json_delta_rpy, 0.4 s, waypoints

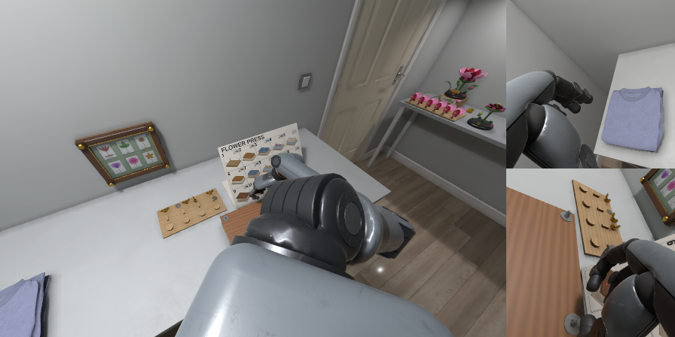R 215 -566 97, -1 0 -100, 96 29 -1, 15, tips 17 25 107, 26 68 109, 6 44 75, -13 40 67. L 497 161 578, 0 0 -100, -100 0 0, 96, tips 17 13 122, 29 -106 123, 6 -107 125, -18 -107 121. Base. Head -70 45. Camera 78 -77 772, 25 -67 -70, -94 -35 0

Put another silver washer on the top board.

{"right": {"position": {"x": 35.2, "y": 60.1, "z": -0.7}, "rotation": {"roll": -0.3, "pitch": -0.1, "yaw": -15.8}, "grip": 0.10, "thumb": {"thumb_x": 0.1, "thumb_y": 3.7, "thumb_z": 0.0}, "index": {"index_x": -0.7, "index_y": -2.3, "index_z": 0.0}, "middle": {"middle_x": 0.0, "middle_y": 0.4, "middle_z": -0.7}, "ring": {"ring_x": 0.0, "ring_y": 0.0, "ring_z": 0.1}}, "left": {"position": {"x": 0.4, "y": 0.5, "z": -0.2}, "rotation": {"roll": -0.1, "pitch": 0.0, "yaw": 0.0}}, "head": {"pan": 0.1, "tilt": 0.0}}
